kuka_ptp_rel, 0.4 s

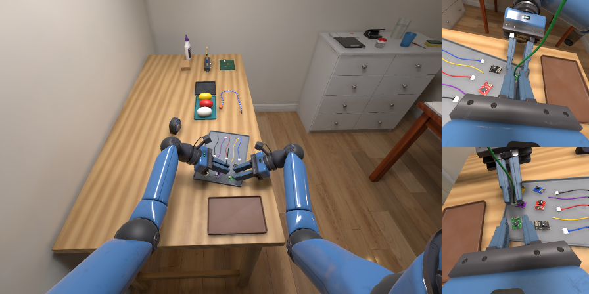R joints 17 25 75 60 -101 95, 598 -172 34, 15 85 -51, 99 -17 0, 30. L joints -15 41 53 58 -88 97, 610 -126 62, -15 -83 -53, -98 18 0, 11. Torso joints 580. Camera 110 -15 707, 69 -13 -72, -18 -98 0

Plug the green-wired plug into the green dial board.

R: PTP_REL {A1 -0.34, A2 -0.10, A3 -1.61, A4 -0.29, A5 1.15, A6 -1.33}
L: GRIP(6.7)
